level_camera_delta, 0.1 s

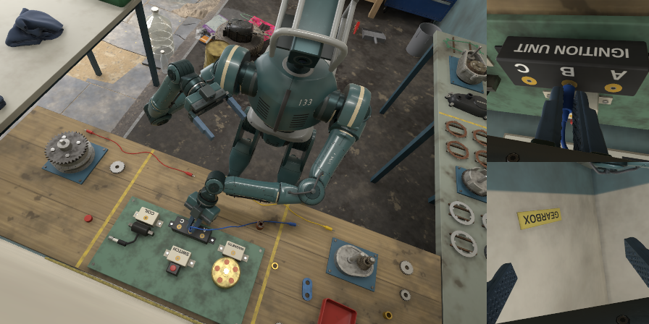R 15 611 477, 67 20 -72, 72 6 69, 110. L -84 966 292, -36 81 -47, 81 2 -59, 11. Base. Camera 1039, 9 86 51, 99 -10 0

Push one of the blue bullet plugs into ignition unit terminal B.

R500500500 L502515499501500499489 B500500500
